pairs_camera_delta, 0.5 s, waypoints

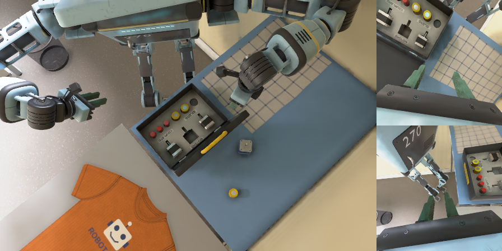R -296 -90 948, 50 -28 82, 76 59 -27, 25. L 161 -92 910, -6 22 97, 52 -82 22, 68. Base. Camera 1829, -7 -32 -94

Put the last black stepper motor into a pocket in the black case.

R: position x=+0 y=+0 z=+0 rotation rx=+0.0 ry=-0.1 rz=+0.0 | L: position x=+47 y=+24 z=+7 rotation rx=+8.2 ry=-21.0 rz=-3.6 | base forward=+0 left=+0 turn_left=+0.0
